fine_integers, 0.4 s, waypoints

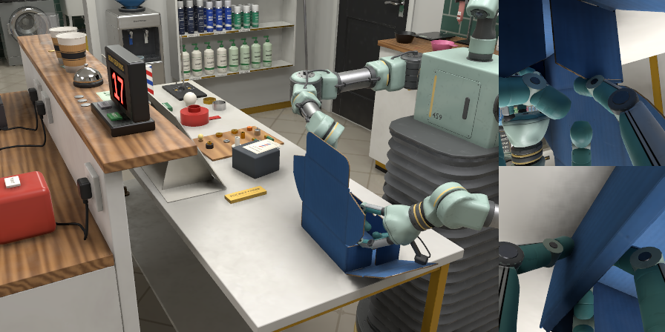R 510 -31 811, 1 -1 -100, 12 99 0, 5, tips 0 -16 143, 6 6 140, -5 6 140. L 542 174 861, 40 -69 -61, 67 67 -32, 9, tips 0 0 147, 16 -10 108, -16 -10 108. Base. Camera 1260 970 1531, -43 -80 -42, -88 47 0
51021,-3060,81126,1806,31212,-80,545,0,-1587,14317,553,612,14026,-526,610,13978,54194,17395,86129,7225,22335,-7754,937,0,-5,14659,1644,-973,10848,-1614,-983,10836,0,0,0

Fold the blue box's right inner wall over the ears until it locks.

51065,-3199,80897,1848,31323,18,437,0,412,13402,-1141,-713,12745,1185,-638,12745,54123,17345,85255,7222,22262,-7754,1468,0,666,14966,1853,-908,10942,-1608,-986,10846,-8,6,1
